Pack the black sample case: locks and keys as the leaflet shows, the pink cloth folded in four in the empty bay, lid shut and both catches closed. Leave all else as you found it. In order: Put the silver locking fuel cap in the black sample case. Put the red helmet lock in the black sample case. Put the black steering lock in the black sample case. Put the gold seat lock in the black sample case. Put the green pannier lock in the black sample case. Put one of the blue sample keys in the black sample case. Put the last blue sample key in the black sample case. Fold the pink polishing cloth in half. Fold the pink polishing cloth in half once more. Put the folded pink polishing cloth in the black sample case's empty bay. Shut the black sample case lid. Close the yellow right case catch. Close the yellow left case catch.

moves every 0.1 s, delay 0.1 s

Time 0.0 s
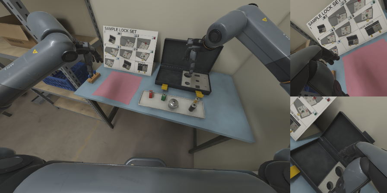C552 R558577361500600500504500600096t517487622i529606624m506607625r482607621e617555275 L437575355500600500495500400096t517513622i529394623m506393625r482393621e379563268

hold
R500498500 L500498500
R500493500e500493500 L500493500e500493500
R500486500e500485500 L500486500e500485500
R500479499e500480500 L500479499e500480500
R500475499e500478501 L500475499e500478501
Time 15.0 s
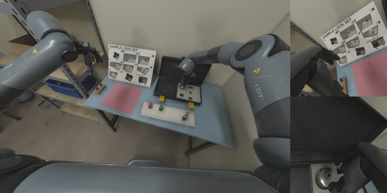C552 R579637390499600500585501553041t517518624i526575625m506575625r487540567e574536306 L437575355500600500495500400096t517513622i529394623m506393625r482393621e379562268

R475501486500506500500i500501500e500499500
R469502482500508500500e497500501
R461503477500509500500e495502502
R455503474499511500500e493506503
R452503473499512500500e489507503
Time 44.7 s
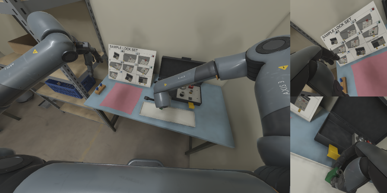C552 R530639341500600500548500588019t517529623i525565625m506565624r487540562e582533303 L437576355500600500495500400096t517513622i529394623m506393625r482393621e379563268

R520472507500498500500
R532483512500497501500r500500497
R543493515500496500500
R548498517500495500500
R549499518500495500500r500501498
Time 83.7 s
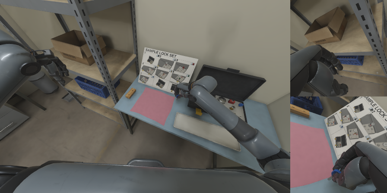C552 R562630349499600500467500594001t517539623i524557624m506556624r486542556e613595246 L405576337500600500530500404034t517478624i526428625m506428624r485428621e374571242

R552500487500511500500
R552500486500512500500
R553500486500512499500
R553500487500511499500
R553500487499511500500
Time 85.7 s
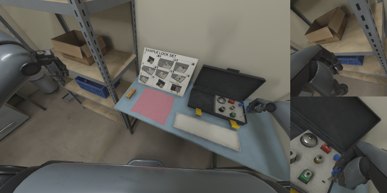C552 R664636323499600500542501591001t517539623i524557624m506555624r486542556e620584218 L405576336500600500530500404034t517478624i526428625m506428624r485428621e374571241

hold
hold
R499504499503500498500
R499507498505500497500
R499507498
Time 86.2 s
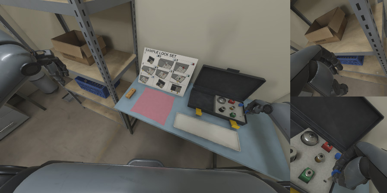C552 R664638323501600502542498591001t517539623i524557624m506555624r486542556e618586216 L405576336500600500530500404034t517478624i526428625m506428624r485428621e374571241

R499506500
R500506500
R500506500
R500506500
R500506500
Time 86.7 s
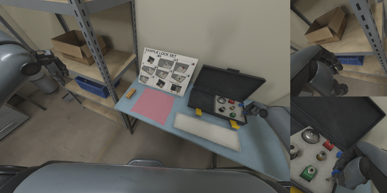C552 R664642323502600504542496591001t517539623i524557624m506555624r486542556e617588216 L405576336500600500530500404034t517478624i526428625m506428624r485428621e374571241

hold
hold
hold
R500506500
R500511500
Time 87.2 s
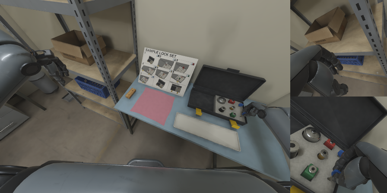C552 R664644323502600504542496591001t517539623i524557624m506555624r486542556e617588217 L405576337500600500530500404034t517478624i526428625m506428624r485428621e375571241

R500510500
R500506500t501510497i500494498m500495498
R500503500t500503499i500498499m500498499
R500501500t500499500i500501500m500501500
Rt500499500i500502500
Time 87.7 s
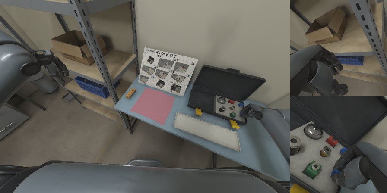C552 R664647323502600504542496591002t517538623i524557624m506556624r486542556e616590217 L405576336500600500530500404034t517478624i526428625m506428624r485428621e374571241

R500500500t500499500i500502500m500502500
Rt500498500i500502500m500502500
Rt500496500i500503500m500504500
Rm500504500r500499502
Rt500497500r500499505
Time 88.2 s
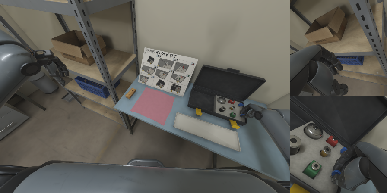C552 R664647323502600504542496591011t517533623i525561624m506560624r487542557e616590218 L405576336500600500530500404034t517478624i526428625m506428624r485428621e374571241

R500495500t500498500m500502500r500499505
R500487500r500499506
R497480500t500494500i501506500m500506500r500499505
R493476501t500492500i501508500m500508500r500499504 Lt500498500i500501500r500501500
R481480503500499500500 L504503500500501500500t500497500r500502500
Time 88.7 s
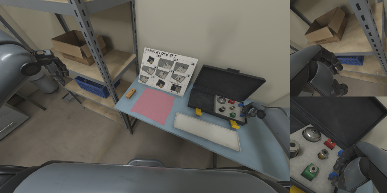C552 R662640323502600504542496591023t517528623i525567624m506567624r487540565e617587216 L405576337500600500530500404034t517478624i526428625m506428624r485428621e374571241

R464489506r500500501 L511508502500503500500t501493499i500503499m500501500
R453497507r500500501 L519514504500506500500t500500499i500501500m500502501
R449501509499500501500e494508497 L525518505500508500500t500502500m500502500
R448501509499499501500 L533523505500510500500
R448501509 L540528506501512500500m500501500
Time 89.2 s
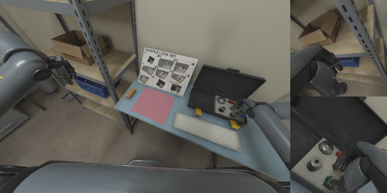C552 R638637327502600503541496591029t517524623i526570624m506570624r487540567e615591214 L416585338499600499518499402031t517476623i526430625m506430624r485429621e375571243

R449502509 L543530507501514499500
R448502509500499501500 L544531508500514499500
R448501509 L544531508500514499500
R448502509499499501500 L545532508501514499500
R449501509 L544531508501513499500
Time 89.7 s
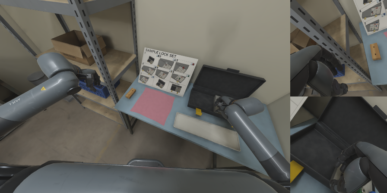C552 R613637331501600503540497592029t517524623i526570624m506570624r487540567e610599218 L438600342500600500494500400031t517477624i526430625m506430625r485429621e376572253

R448501509e493512518 L544531508500514500500
R448502509 L544531508500514500500
R449502509499499501500 L544532509501513499500
R448501508 L542533513501512499500
R448501508 L539534517501510499500
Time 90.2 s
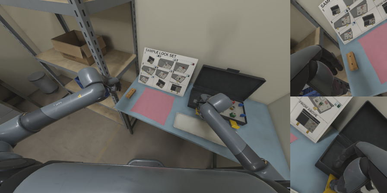C552 R584638336501600502539498592029t517524623i526570624m506570624r487540567e604607230 L462617346500600500470500405031t517477624i526430625m506430625r485429621e386585267

R449501509499499500500 L535535521500509499500
R448502509e482513529 L534536524500508499500
R450506508e481511526 L533536525501507499500
R453511508500499501500 L533536525501507500500
R461517506 L531532523501507500500
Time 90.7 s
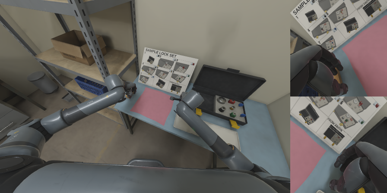C552 R556640341501600501538499593029t517524623i526570624m506570624r487540567e593614244 L481636358500600500455500411031t517477624i526430625m506430625r485429621e402595279

R470523505 L527528520501506499500
R478523503 L521523516501504499500
R485519502 L515517512500503500500
R491512501 L509509508
L504504503
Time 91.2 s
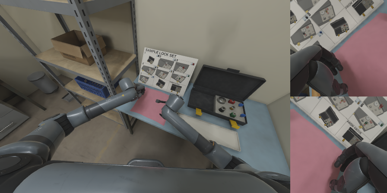C552 R542651343500600501537499593029t517524623i526570624m506570624r487540567e586617247 L493649367500600500447500415031t517477624i526430625m506430625r485429621e413598286

hold
hold
R500501500 L500500500
R502505501 L502508503
R504509502500501500500 L505516505501501499500
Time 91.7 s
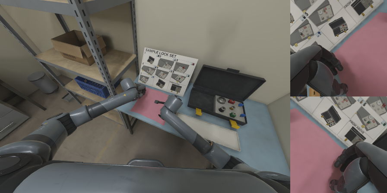C552 R542652343500600501537499593029t517524623i526570624m506570624r487540567e586617247 L493650368500600500447501415031t517477624i526430625m506430625r485429621e414599286

R504512501 L504516503
R502513500 L501514501500500500500
R500511499 L500511499
R499508499 L500509499
R499506500 L499507499
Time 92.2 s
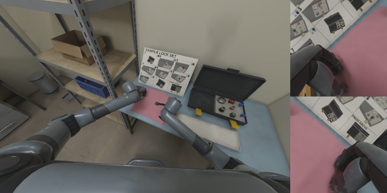C552 R543658343500600501538499592029t517524623i526570624m506570624r487540567e586617246 L495657369501600501447501415031t517477624i526430625m506430625r485429621e417601286

R500505501 L499508500t500499500
L499509500
Rt501498501 Lt501500500
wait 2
Rt501504500i500497500m500496500 L499506500t501496500i500505500m500505500r500505500
Rt501505500 L499504500
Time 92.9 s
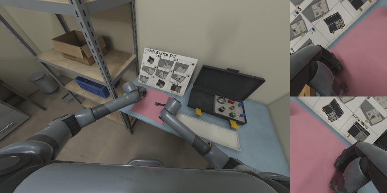C552 R543658344500600501538499592029t516524624i526570624m506570624r487540567e586617247 L495657370501600501447502415030t516477623i526430625m506430625r485430621e417601287

R500504501i500497500m500496500 L500504500i500505500m500505500r500505500
Rt501505500i500497500m500496500 Lt500496500i499505500m500505500r500505500
R500504501t501504500i500497500m500496500 Li500505500m500505500r500505500
Rt501504500i500497500m500496500 Lt500496500i499505500m500505500r500505500
Rt501505500i500497500m500496500 L500504500t500496500i499506500m500505500r500505500
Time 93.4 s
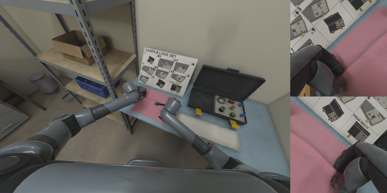C552 R543658344500600501538499592018t516529624i525564624m506563624r487540567e585617247 L495657370501600501447502415016t516472623i525439625m506440624r486439621e417601286

R500504501i500497500m500496500 Lt501496500i499506500m500505500r500505500
Rt500505500i500497500m500495500 Lt501495500i499506500m500505500r500505500
Rt500505500i500497500m500495500 L500504499t500495500i499506500m500505500r500506500
R500504501t500505500i500497500m500495500 Lt500495500i499506500m500505500r500506500
Rt501505500i500496500m500495500 Lt500495500i499506499m500505500r501506500
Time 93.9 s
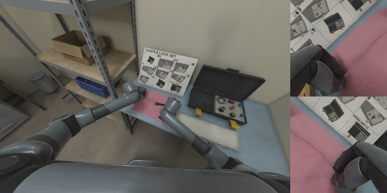C552 R543658344500600501538499592007t516535624i525560624m506556624r487540567e585617247 L495657369501600501447502415004t516467624i524447625m506447625r487446621e417601286

Rt501505500m500495500 Lt500494500m500505500r500505500
R500504500t501506500i500496500m500495500 L500503500t501495500i500504499m500505500
R499500500t501506500i500496501m500494500e503499502 L500500500t502486496i499509497m500504498
R499495500t501502499i500496500m500498499 L500495499t504473489i499516493m500508495
R499487499i499494500 L499487498t505464483i498521490m500511493
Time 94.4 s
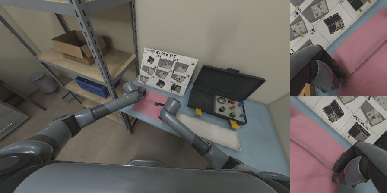C552 R542657344500600501538499592000t517539625i524555625m506552626r487540567e586617247 L495656369501600501447501415000t516465624i524450625m506450625r487452621e417601286

R497479497i499493499 L499479496m500511494
R495473493t500502499m500499499 L498473491e488491501
R493471489t501515495i500494497m500493497r500500499 L495470487
R491470484t503527489i499489494m500488494r500500497 L492470484
R489471480t505535484i499485492m500485492 L490471481
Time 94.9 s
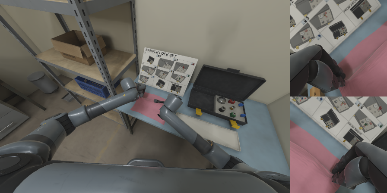C552 R539642339500600501538499592000t516539624i524551625m506550624r487540566e585617247 L493642363501600501447502415000t515464624i524452624m506450625r487452621e409597284

R489472479t505533484m500486491r500500497 L489472479
R489472479r500500497e498500502 L490472479
R491474481m500485491r500500497 L491474481
R492478484r500500497 L492478483
R493483487r500500497 L493483487
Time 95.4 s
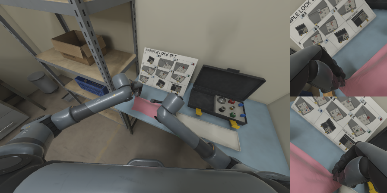C552 R534629329500600501538499592000t516541623i524550624m506550624r487540561e584618247 L488628353501600501447502415000t515464624i524452624m506450625r487452621e400593280

R495487491 L495488491
R498493495r500501498 L497493496
L500498499
R500500500r500501499
Rr500501499
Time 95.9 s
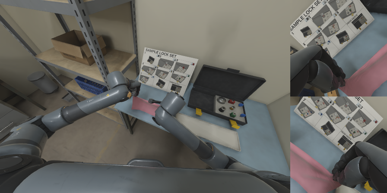C552 R532625326500600501538499592000t516541623i524550624m506550624r487541558e582618248 L486624350501600501447501415000t515464624i524452624m506450625r487452621e398591279

Rr500501499
Rr500501499
Rr500501499
R502502504 L502501504
R505504510 L505503509
